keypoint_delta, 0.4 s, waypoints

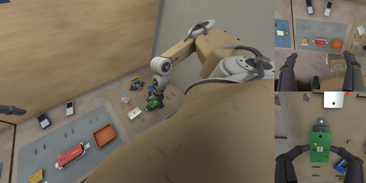R 121 561 304, 2 100 3, -57 -1 82, 49, tips 0 -34 135, 0 32 135. L -376 233 48, 0 100 0, 74 0 67, 126, tips 0 75 146, 0 -74 147. Base. Head -42 54. Camera 606, 0 82 58, 100 0 0

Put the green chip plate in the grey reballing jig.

R497504498491501512509501489t500505499i500493498 L501500500 B500500500 E501500
